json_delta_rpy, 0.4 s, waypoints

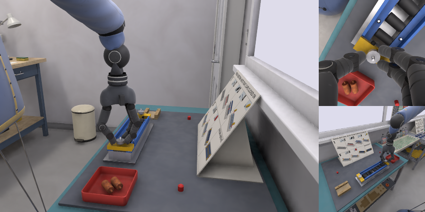R 599 -178 95, 0 0 -100, 94 33 -1, 21, tips 0 -22 177, 15 21 178, -15 21 178. Base. Camera 665 -941 442, 8 95 -30, 100 -8 1

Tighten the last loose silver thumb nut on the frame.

{"arm": {"position": {"x": 1.8, "y": -2.2, "z": 0.0}, "rotation": {"roll": 0.2, "pitch": 0.0, "yaw": 42.9}, "grip": 0.18, "thumb": {"thumb_x": 0.0, "thumb_y": -3.2, "thumb_z": -0.4}, "index": {"index_x": 0.0, "index_y": 1.8, "index_z": -0.5}, "middle": {"middle_x": 0.0, "middle_y": 2.9, "middle_z": -0.9}}, "base": {"forward": -0.3, "left": 0.0, "turn_left": 0.0}}
